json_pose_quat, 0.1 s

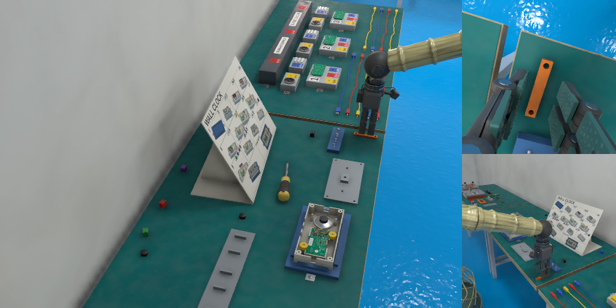R 627 -626 45, 0 0 -100, -22 98 0, 36. Base. Camera 227 1042 1105, 40 -71 -58, -87 -49 0
{"arm": {"position": [0.627, -0.626, 0.045], "rotation": [0.000, 0.110, -0.994, 0.002], "gripper": 0.036}, "base": [0.000, 0.000, 0.000]}

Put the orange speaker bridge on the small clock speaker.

{"arm": {"position": [0.627, -0.626, 0.044]}}
